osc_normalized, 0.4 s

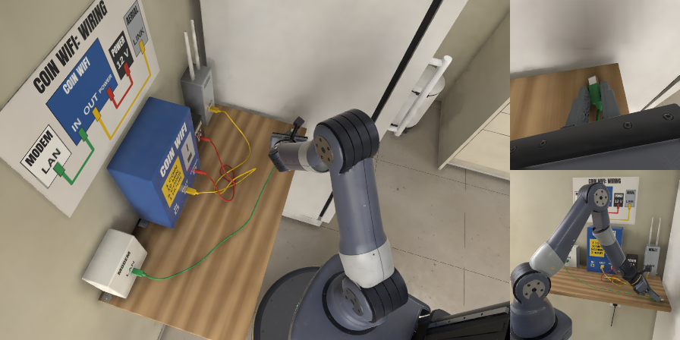R 458 -370 21, 22 -76 -61, -93 -35 9, 18. Camera 232 288 988, 23 -43 -87, -84 -53 4

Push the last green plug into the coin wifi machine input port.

[-0.008, -0.002, 0.004, 0.043, -0.059, -0.001, 0.67]
